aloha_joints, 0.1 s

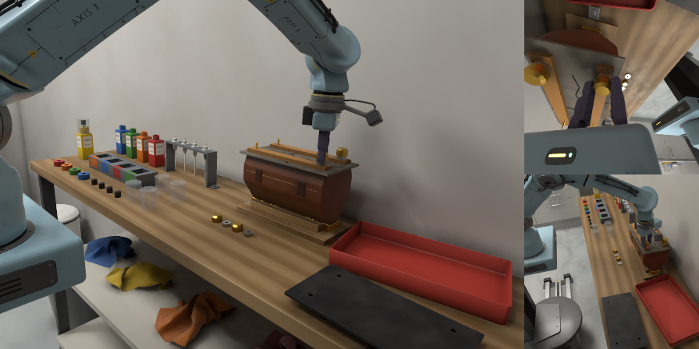R joints 47 47 36 82 -49 72 -142, 587 -269 186, 0 0 -100, -90 -43 0, 24. Torso joints 540. Base. Camera -27 -654 350, 72 63 -28, 67 -74 5
[0.825, 0.818, 0.621, 1.423, -0.857, 1.256, -2.474, 0.33, 0.540, 0.000, 0.000, 0.000]

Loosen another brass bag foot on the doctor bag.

[0.882, 0.856, 0.730, 1.404, -0.958, 1.309, -2.833, 0.00, 0.541, 0.000, 0.000, 0.000]
